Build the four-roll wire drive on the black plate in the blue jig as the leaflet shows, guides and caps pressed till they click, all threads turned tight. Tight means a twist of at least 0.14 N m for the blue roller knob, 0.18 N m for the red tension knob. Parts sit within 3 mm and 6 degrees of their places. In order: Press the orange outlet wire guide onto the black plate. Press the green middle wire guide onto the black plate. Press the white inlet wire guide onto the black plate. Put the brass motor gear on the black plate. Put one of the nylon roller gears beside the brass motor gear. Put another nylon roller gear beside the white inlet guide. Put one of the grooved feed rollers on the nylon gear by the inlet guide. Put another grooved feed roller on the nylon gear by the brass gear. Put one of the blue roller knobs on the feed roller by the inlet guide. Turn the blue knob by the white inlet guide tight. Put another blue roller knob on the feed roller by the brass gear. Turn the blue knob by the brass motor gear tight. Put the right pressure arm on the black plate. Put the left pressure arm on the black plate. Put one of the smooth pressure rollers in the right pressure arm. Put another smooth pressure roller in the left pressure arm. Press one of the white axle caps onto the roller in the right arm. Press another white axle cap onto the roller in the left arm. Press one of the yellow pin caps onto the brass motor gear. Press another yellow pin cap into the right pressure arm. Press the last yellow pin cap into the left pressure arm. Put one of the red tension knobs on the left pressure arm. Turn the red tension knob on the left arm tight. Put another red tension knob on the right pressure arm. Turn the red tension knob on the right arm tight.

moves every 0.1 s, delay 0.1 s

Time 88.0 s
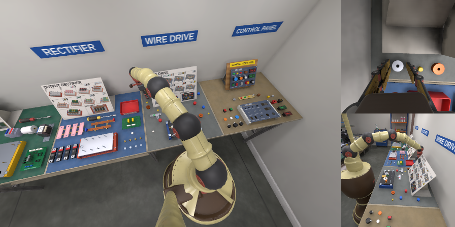C560 R445714427514599504530500405050e488600343

R501497499
hold
hold
hold
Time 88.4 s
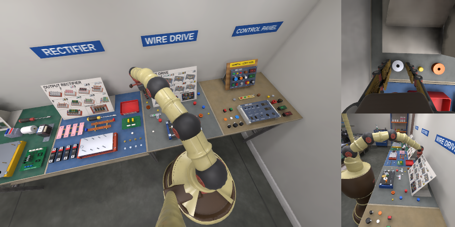C560 R445714427514599504530500405044e488600343

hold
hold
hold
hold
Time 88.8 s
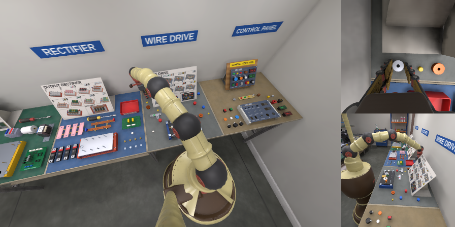C560 R445714427514599504530500405035e488600343

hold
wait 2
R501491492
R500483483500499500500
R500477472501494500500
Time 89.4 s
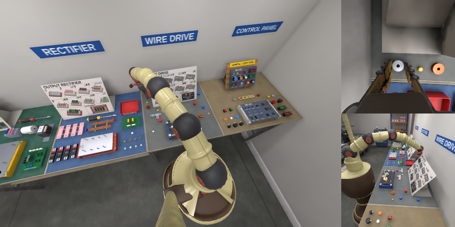C560 R445713426514599504530500405035e489599342

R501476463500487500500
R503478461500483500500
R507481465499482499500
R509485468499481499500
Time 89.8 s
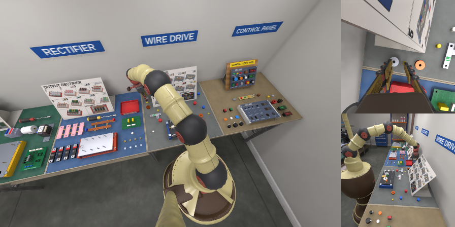C559 R445704413513599508545501411034e490582333

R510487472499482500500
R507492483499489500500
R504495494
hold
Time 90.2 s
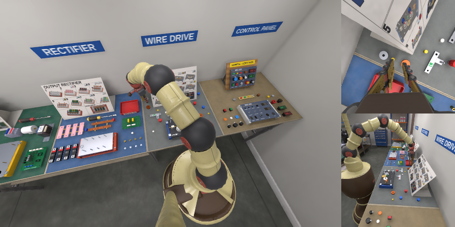C559 R448700402511599510565501424025e493571326

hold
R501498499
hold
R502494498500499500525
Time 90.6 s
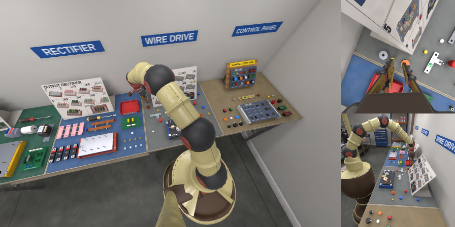C559 R448700402511599510565500424025e493571325

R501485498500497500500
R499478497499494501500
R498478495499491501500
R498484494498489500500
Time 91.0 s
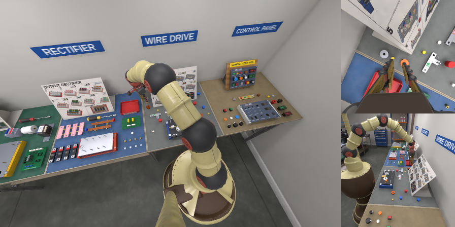C559 R448695402511599510568500427028e495568324

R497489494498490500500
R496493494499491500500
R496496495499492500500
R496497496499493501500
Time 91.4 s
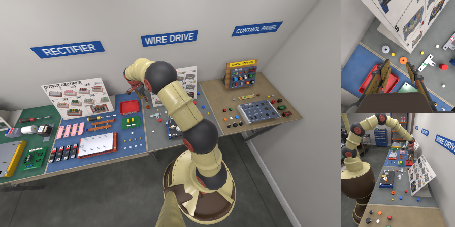C559 R446691400509599509578499437050e495566322

R496499498499494501500
R497501499499494500500
R497504501499492500500
R498506503499490500500
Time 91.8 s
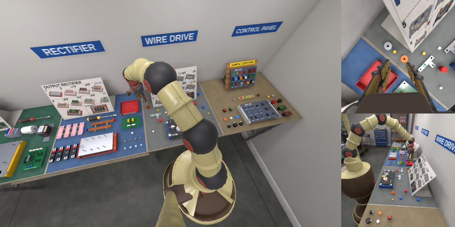C559 R444691399508599508584498445050e494566322

R499507505498488500500
R500507507498485500500
R500509509498483500500
R501509510498482500500
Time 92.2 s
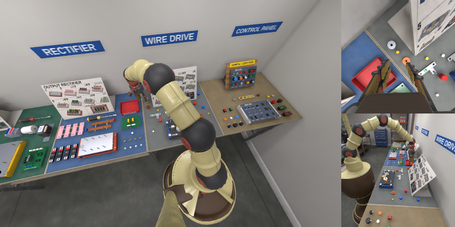C559 R443694401507600507592496461050e493570325

R501509511497482500500
R502508511497482500500
R502509512498481500500
R502508512498481499500
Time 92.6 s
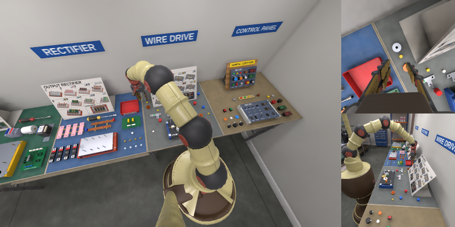C559 R443699406506600504599495487050e492575329

R503509512498482499500
R503509513499483499500
R504508513499485499500
R504507512499487499500
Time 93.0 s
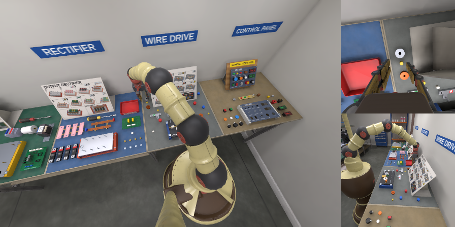C559 R443704411507600503599493514050e492581334

R504507511499490499500
R503506510500493500500
R502505509
R502503507
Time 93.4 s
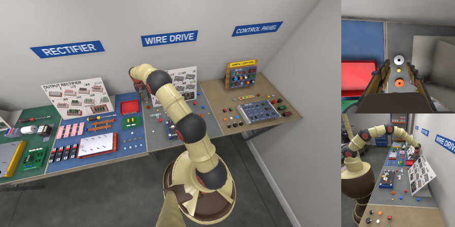C560 R444708416508600502595492529050e491587338

hold
hold
hold
hold
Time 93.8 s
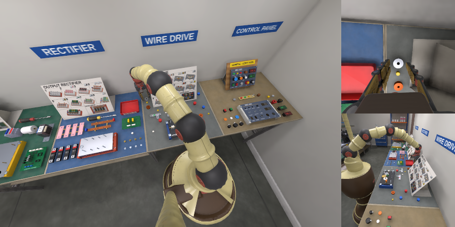C560 R444709418507600502595492529050e491589339

R502506500
R503513501
R503514500
R501507500
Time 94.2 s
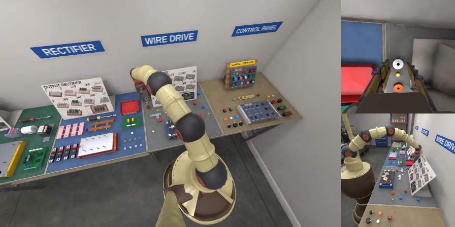C559 R445712419507600502595492529050e491591340

R501501499
hold
hold
hold
